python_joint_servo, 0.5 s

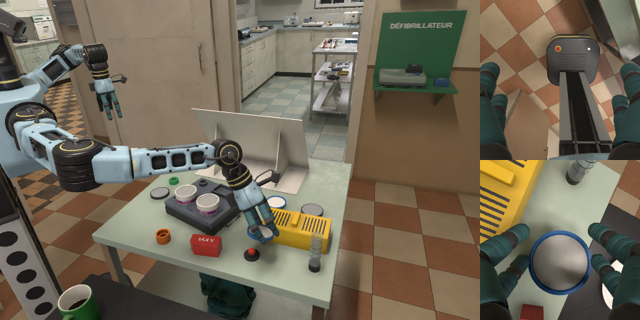R joints 84 83 -90 69 74 -65 111, 476 -686 111, 26 -35 -90, -53 -83 17, 55, tips 18 -37 131, 19 35 131, -19 41 131, -19 -41 131. L joints 112 44 -86 126 -66 96 -6, 331 107 248, 0 0 -100, 0 -100 0, 112, tips 19 66 131, 19 -66 131, -19 -66 131, -19 66 131. Torso joints 708. Base. Camera 91 -1162 632, 49 73 -47, 82 -58 -5
right.servo_j([1.473, 1.452, -1.576, 1.204, 1.285, -1.126, 1.938])
right.gripper.move(0.055)
right.move_thumb(0.018, -0.037, 0.131)
right.move_index(0.019, 0.035, 0.131)
right.move_middle(-0.019, 0.041, 0.131)
right.move_ring(-0.019, -0.041, 0.131)
left.servo_j([1.951, 0.765, -1.509, 2.200, -1.155, 1.667, -0.106])
left.gripper.move(0.112)
left.move_thumb(0.019, 0.066, 0.131)
left.move_index(0.019, -0.066, 0.131)
left.move_middle(-0.019, -0.066, 0.131)
left.move_ring(-0.019, 0.066, 0.131)
torso.move(0.708)
base.move(0.000, 0.000, 0.000)

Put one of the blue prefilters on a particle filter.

right.servo_j([1.497, 1.548, -1.479, 1.479, 1.600, -1.543, 0.976])
right.gripper.move(0.058)
right.move_index(0.019, 0.037, 0.131)
right.move_middle(-0.019, 0.031, 0.131)
right.move_ring(-0.019, -0.031, 0.130)
left.servo_j([1.950, 0.764, -1.509, 2.199, -1.157, 1.666, -0.107])
